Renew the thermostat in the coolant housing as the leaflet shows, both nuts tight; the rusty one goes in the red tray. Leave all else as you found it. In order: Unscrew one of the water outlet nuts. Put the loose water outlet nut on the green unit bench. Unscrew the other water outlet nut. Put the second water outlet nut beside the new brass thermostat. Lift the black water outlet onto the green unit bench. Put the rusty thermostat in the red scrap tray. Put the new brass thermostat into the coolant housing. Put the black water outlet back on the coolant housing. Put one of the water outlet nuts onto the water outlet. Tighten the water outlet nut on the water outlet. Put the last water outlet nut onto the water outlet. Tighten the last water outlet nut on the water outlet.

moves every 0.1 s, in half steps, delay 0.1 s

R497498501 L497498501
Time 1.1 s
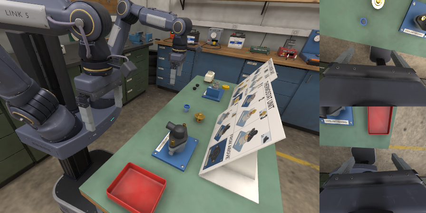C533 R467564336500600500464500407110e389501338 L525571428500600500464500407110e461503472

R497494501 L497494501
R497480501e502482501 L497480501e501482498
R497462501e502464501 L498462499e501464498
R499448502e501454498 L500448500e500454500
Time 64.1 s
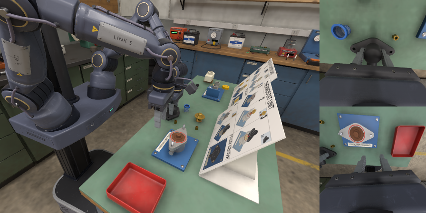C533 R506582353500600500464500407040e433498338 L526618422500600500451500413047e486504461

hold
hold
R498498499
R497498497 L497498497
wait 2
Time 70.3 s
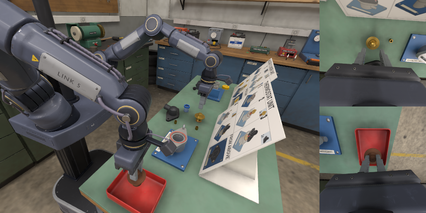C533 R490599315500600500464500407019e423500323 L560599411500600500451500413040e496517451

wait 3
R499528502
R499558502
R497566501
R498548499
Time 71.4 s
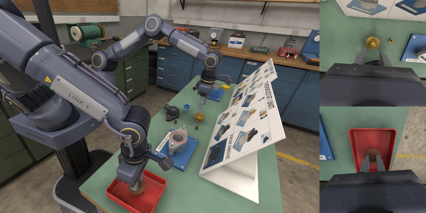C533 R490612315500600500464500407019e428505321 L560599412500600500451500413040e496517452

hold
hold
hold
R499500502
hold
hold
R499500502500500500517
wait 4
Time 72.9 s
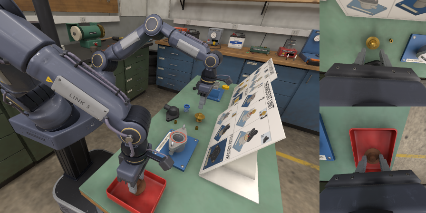C533 R490611315500600500464500407036e428505321 L560600411500600500451500413040e496517451

R476416473 L499566502
R458404453 L497544501500500500460
R446406440 L497518501
R444418439
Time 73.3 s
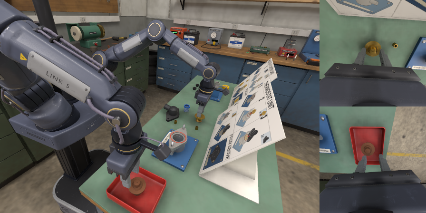C533 R486596310500600500464500407036e418498323 L560612411499600500451500413040e499522450

R455436450
R470462471
R486482486 L499500502
R496496499500500500500
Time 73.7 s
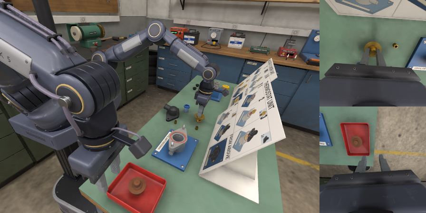C533 R477583299500600500464500407036e408494324 L560613411499600500451500413019e499523450

hold
hold
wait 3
L497488501
L497470501
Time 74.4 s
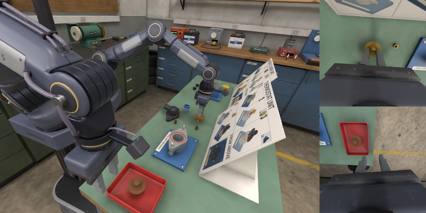C533 R476582299500600500464500407036e408494324 L560613411499600500451500413019e499523450

L495438496
L490412487
L476404467
L462414449
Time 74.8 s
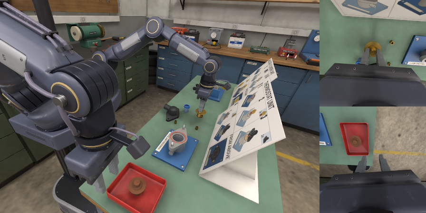C533 R476582299500600500464500407036e408494324 L560605411500600500451500413019e497518450

L448438430
L440460418
L434478410e482490463
L434488410
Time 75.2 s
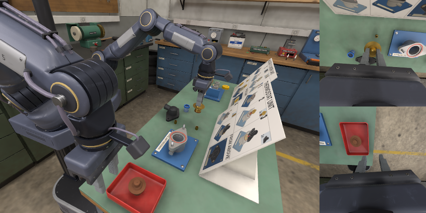C533 R476582299500600500464500407036e408494324 L552589399500600500451500413019e491512445

L436492412
L436492412
L433494409498500499500
L437498415
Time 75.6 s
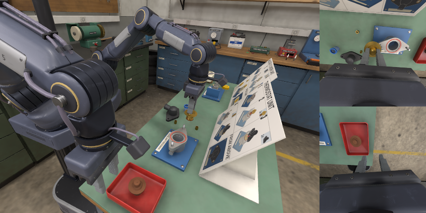C533 R476582299500600500464500407036e408494324 L536587378500600501451500413019e487511436

L446508429
L460516448
L480512475
hold
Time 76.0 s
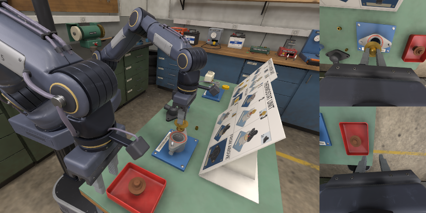C533 R476582299500600500464500407036e408494324 L526588362500600500451500413019e483512426

hold
hold
L499498502
hold
L499504502
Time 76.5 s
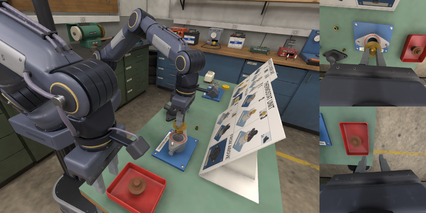C533 R476582299500600500464500407036e408494324 L525589361500600500451500413019e483513425

L499526504
L500550504
L501560503
L499556502
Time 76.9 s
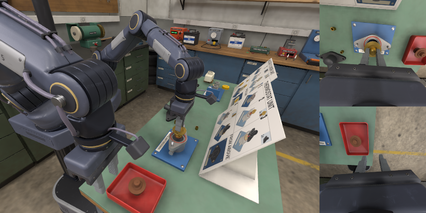C533 R476582299500600500464500407036e408494324 L525596361500600500451500413019e484514425

L497542503
L499528504
L499512502
L499504502
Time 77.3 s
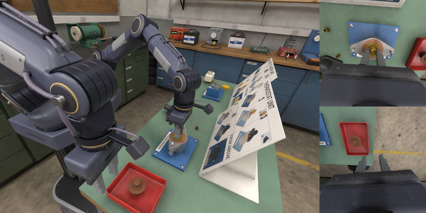C533 R476582299500600500464500407036e408494324 L525604361500600500451500413019e486517423

hold
hold
L499502502500500500517
hold
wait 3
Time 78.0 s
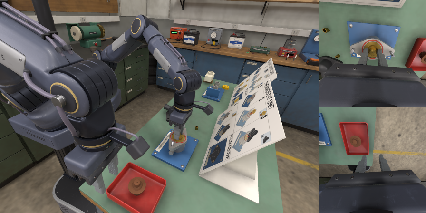C533 R476582299500600500464500407036e408494324 L525605361500600500451500413033e486518423

hold
L497480503
L497456503
L498444521500500500530
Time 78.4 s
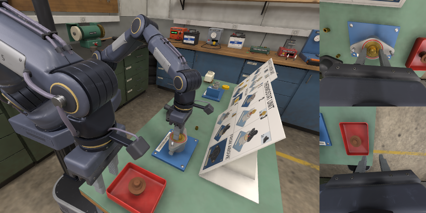C533 R476582299500600500464500407036e408494324 L525603361500600500451500413036e486517423

L500452556
L500476586
L501498606
L499514611
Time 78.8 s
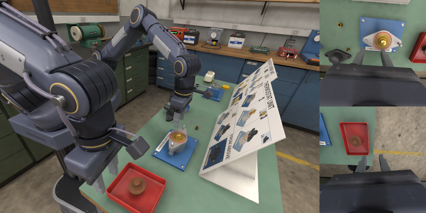C533 R476582299500600500464500407036e408494324 L525595373500600500451500413054e484509432

L500520616
L500522616
L498522613
L498520609
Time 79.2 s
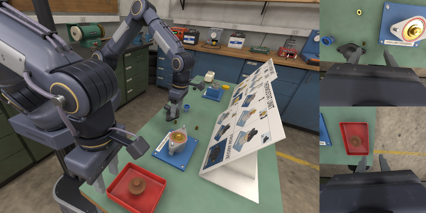C533 R476582299500600500464500407036e408494324 L525599397500600500451500413066e482502448

L498520609
L499518596e494494558
L499514573
L500508545
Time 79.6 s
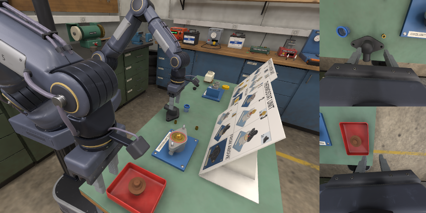C533 R476582299500600500464500407036e408494324 L525603416500600500451500413066e480499461

hold
hold
hold
hold
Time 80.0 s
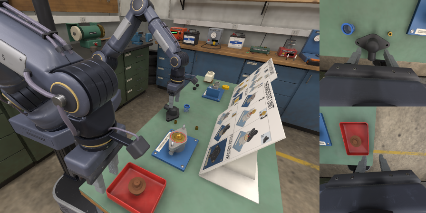C533 R476582299500600500464500407036e408494324 L525604421500600500451500413066e480499464

L499530502
L500560500
L499568502
L499554502500500500460
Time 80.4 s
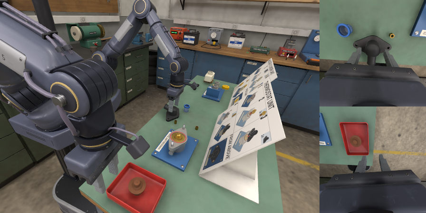C533 R476582299500600500464500407036e408494324 L526612421499600500451500413066e483501463

L497530503498500499460
L497510501498500499460
R497498501 L497500501501500498460
L498498499500500500460
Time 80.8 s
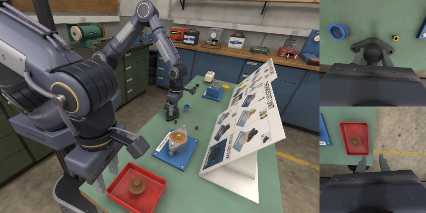C533 R476582299500600500464500407036e408494324 L526618421500600500451499413048e486504461

L499498502500500500490
L499498502500500500490
L499498502501500498490
hold
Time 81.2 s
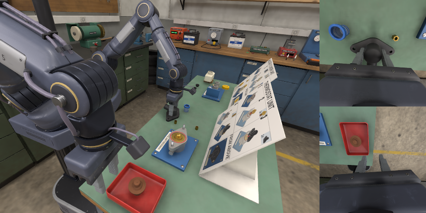C533 R476582299500600500464500407036e408494324 L526618421500600500451500413047e486504461

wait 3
L497498501500500500500
hold
L499488502
L499472497
L499442476
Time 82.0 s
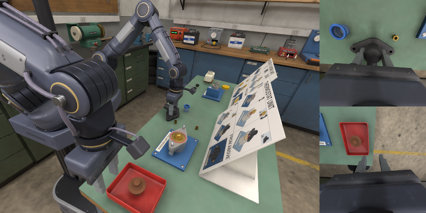C533 R476582299500600500464500407036e408494324 L526617422500600500451500413047e486504461

L497418452
L498418422
L498434402
L499446388
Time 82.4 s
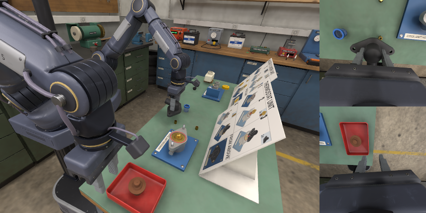C533 R476582299500600500464500407036e408494324 L526602409500600500451500413047e481500459

L498454385
L498456385
L497456383
L498462385
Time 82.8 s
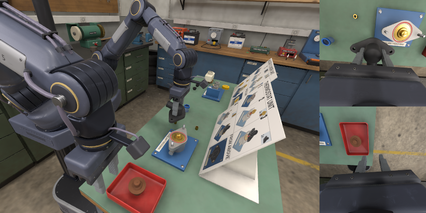C533 R476582299500600500464500407036e408494324 L526592385500600500451500413047e482503445

L497472387
L498500407
L497526437
L500524472
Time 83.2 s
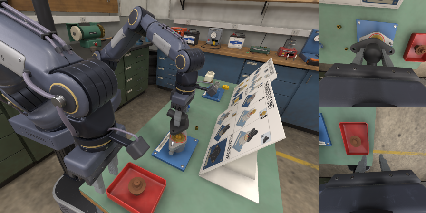C533 R476582299500600500464500407036e408494324 L525590364500600501451500413047e483511428

L499508491
hold
L499498504
hold
hold
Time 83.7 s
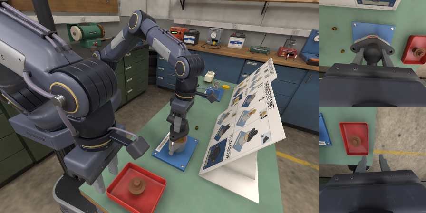C533 R476582299500600500464500407036e408494324 L525592361500600500451500413047e483514425

hold
hold
L500496504
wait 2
L499498504
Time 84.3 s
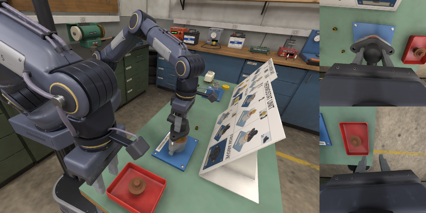C533 R476582299500600500464500407036e408494324 L525592361500600500451500413047e483514425

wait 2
L497504503
L497512503
L497516503
L497516501
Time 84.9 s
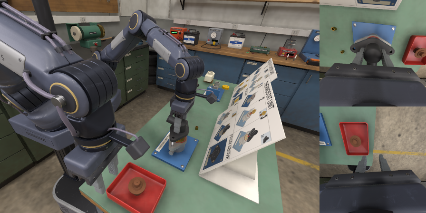C533 R476582299500600500464500407036e408494324 L525594361500600500451500413047e484514425

L499518502
L499524504
L499526504
L497524503
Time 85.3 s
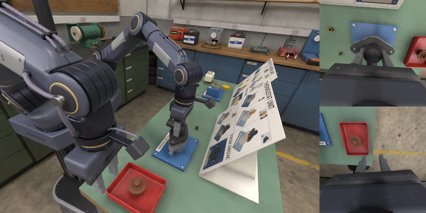C533 R476582299500600500464500407036e408494324 L525599361500600500451500413047e484515424

L499514502
hold
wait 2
L499500504500498500519
hold
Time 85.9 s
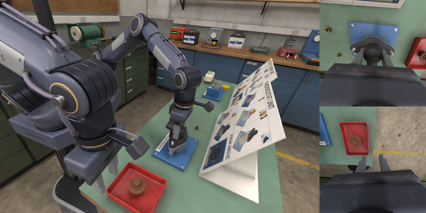C533 R476582299500600500464500407036e408494324 L525602361500600500451500413047e485516424

L499500504500500500500
hold
hold
hold
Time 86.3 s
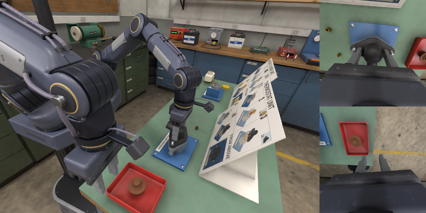C533 R476582299500600500464500407036e408494324 L525602362500600500451500413066e485516424

L499486502
L499464502
L499446502
L497438501
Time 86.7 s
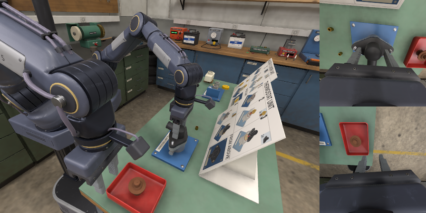C533 R476582299500600500464500407036e408494324 L525599361500600500451500413066e484515424

L510444517500486500464
L535454542500458500500
L557478568500440500500
L567498580500438500500
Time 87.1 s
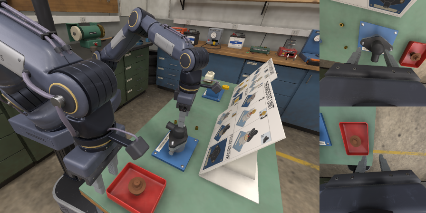C533 R476582299500600500464500407036e408494324 L530587367500600500469500405061e483512427

L571516586500440500500
L573526587500438500500e532516534
L568540583500436500500e533524530
L560558571500434500500
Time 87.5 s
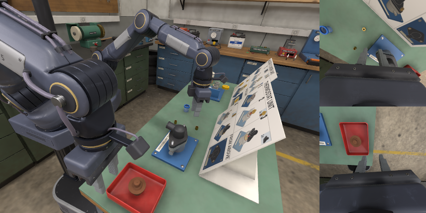C533 R476582299500600500464500407036e408494324 L545591384500600500513500401030e488513434

L546572557500436500500
L527576534501446498500
L509558514501462498500
L502528505
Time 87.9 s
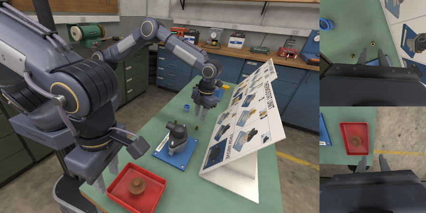C533 R476582299500600500464500407036e408494324 L554606394500600500553501415030e493519436

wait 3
L497498501
hold
L496498500
hold
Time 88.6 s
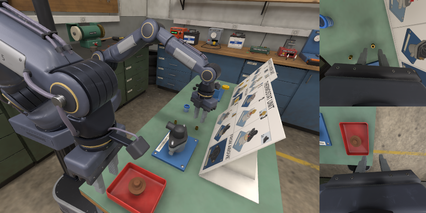C533 R476582299500600500464500407036e408494324 L554608394500600500556500417030e494520436

hold
hold
L498530499500492500500
L496560499500486500500
